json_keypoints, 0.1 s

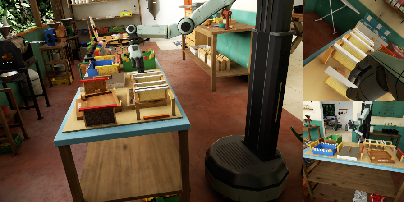R 694 -149 958, 0 0 -100, 14 99 0, 13, tips 20 42 148, 30 74 150, 8 74 150, -14 52 68. Base. Camera 954 1318 1403, -19 -89 -40, -97 24 -8
{"arm": {"points": [694.3, -149.7, 1077.9, 691.7, -165.5, 957.8, 696.2, -133.0, 958.0], "thumb": [19.7, 41.9, 148.4], "index": [30.4, 74.0, 149.9], "middle": [7.7, 73.7, 149.7], "ring": [-14.2, 51.6, 68.1]}, "base": [0.0, 0.0, 0.000]}

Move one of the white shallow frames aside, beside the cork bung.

{"arm": {"points": [693.7, -149.5, 1076.5, 692.8, -159.0, 956.5, 695.6, -139.0, 956.6], "thumb": [20.9, 56.5, 143.5], "index": [29.3, 66.7, 147.7], "middle": [7.3, 66.3, 146.7], "ring": [-13.7, 50.9, 68.0]}}
